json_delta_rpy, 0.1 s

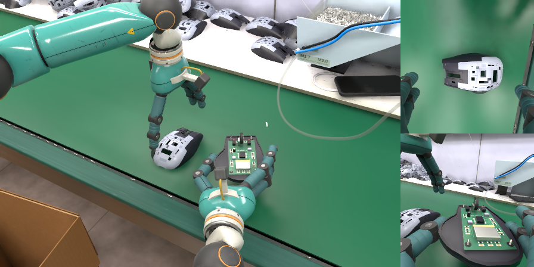R 614 -22 70, 91 41 -6, 41 -90 14, 85, tips 0 -35 146, 12 73 147, -12 60 147. L 660 131 72, 2 0 -100, -100 4 -2, 126, tips 0 75 145, 12 -74 146, -12 -74 146. Camera 118 -303 618, 63 44 -65, 53 -85 -6

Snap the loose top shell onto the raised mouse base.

{"right": {"grip": 0.56}}
